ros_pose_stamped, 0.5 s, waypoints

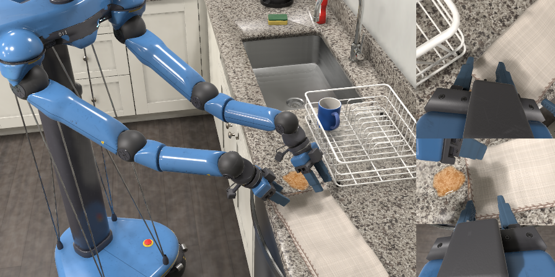R 788 96 980, 42 56 -72, 80 -60 0, 47. L 863 218 979, 62 1 -79, 2 -100 -1, 47. Camera 1419 -993 2138, -51 62 -60, 79 62 -4
right_pose: {position: {x: 0.7878, y: 0.0957, z: 0.9796}, orientation: {x: -0.829, y: -0.414, z: -0.337, w: 0.168}}
right_gripper: {position: 0.0471}
left_pose: {position: {x: 0.8632, y: 0.2182, z: 0.9794}, orientation: {x: -0.945, y: -0.007, z: -0.327, w: 0.005}}
left_gripper: {position: 0.0473}

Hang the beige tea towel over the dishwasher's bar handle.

right_pose: {position: {x: 0.7934, y: 0.1000, z: 0.9530}, orientation: {x: -0.829, y: -0.414, z: -0.337, w: 0.168}}
left_pose: {position: {x: 0.8681, y: 0.2147, z: 0.9522}, orientation: {x: -0.945, y: -0.007, z: -0.327, w: 0.005}}
